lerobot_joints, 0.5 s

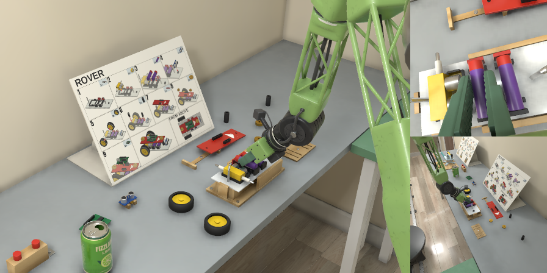R joints 10 35 133 137 31 12, 770 -44 865, 60 24 -76, 38 -93 0, 16. Torso joints 570. Base. Camera -354 759 1794, 73 -44 -53, -49 -87 4
{"j1.pos": 10.3, "j2.pos": 34.9, "j3.pos": 133.1, "j4.pos": 137.2, "j5.pos": 30.7, "j6.pos": 12.3, "grip.pos": 15, "t1.pos": 570.0, "forward.pos": 0.0, "left.pos": 0.0, "turn_left.pos": 0.0}

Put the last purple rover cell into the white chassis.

{"j1.pos": 10.3, "j2.pos": 36.0, "j3.pos": 133.2, "j4.pos": 138.5, "j5.pos": 31.6, "j6.pos": 10.8, "grip.pos": 0, "t1.pos": 569.9, "forward.pos": 0.0, "left.pos": 0.0, "turn_left.pos": 0.0}
